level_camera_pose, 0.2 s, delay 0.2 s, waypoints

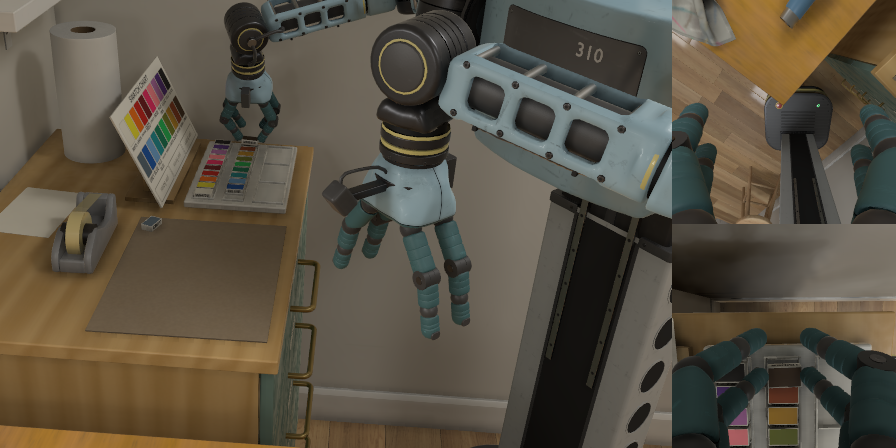R -126 600 1403, 2 95 30, 100 0 -4, 24, tips 19 -21 131, 19 20 131, -19 22 132, -19 -21 131. L 84 420 630, 0 100 0, -59 0 81, 112, tips 19 66 131, 19 -66 131, -19 -66 131, -19 66 131. Base. Camera 1446, 3 49 87, 100 -6 0
R468650601502595530600500496024t500500500i500500500m500500500r500500500 L521605408500600500441500581112t500500500i500500500m500500500r500500500 B500500500

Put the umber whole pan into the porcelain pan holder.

R468653601502595530600500495025m500495498r500504499
